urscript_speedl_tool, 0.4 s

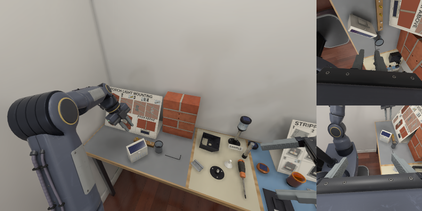R 272 304 169, -79 55 27, 32 0 95, 110. L -153 505 500, 43 90 -2, 54 -24 81, 25. Base. Camera 746, 0 59 81, 100 0 0

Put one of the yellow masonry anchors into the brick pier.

speedl(in_tool([0.000, 0.000, 0.000, 0.00, 0.00, 0.00]), a=5) # right
rq_move(0) # right
speedl(in_tool([0.114, 0.068, 0.165, 0.34, 0.30, 0.50]), a=5) # left
rq_move(205) # left
set_base([0.000, 0.000, 0.000])
